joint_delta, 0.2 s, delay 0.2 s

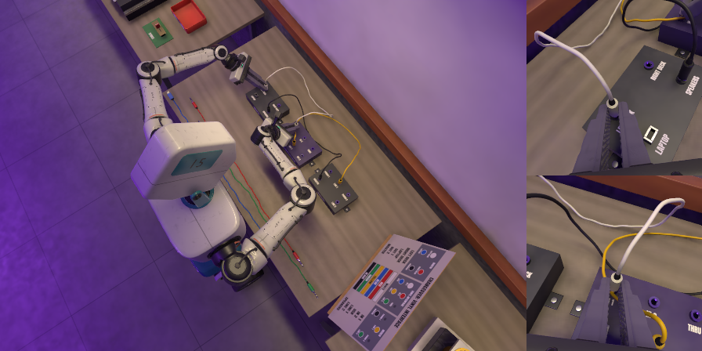R joints 78 -11 -101 77 35 -76 89, 534 165 72, 69 12 -72, 20 -98 2, 12. L joints 61 77 -78 81 128 -47 -67, 533 409 72, 46 -51 -72, -75 -66 -1, 12. Torso joints 407. Base. Camera 139 -371 1459, 11 29 -95, 84 -53 -6

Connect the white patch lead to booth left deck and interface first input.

R492492484471511523496488 L492480496475500496488488 T496 B500500500
